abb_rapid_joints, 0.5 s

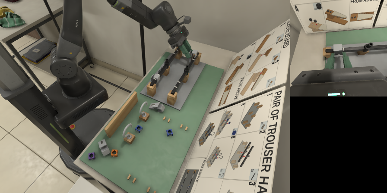R joints 26 35 95 -60 35 94, 524 -384 100, 18 -64 -75, -96 -28 0, 25. Torso joints 380. Base. Camera -84 -746 630, 40 48 -78, 72 -69 -5
MoveAbsJ [25.8,34.6,95.1,-59.7,35.0,94.3], vmax, fine, tool0;
g_MoveTo 24.8;
Set_torso [379.7];
Set_base [0.0,0.0,0.0];

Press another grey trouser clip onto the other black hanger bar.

MoveAbsJ [26.1,34.6,95.2,-60.0,34.7,94.5], vmax, fine, tool0;
g_MoveTo 0.0;
Set_base [0.1,0.1,0.0];
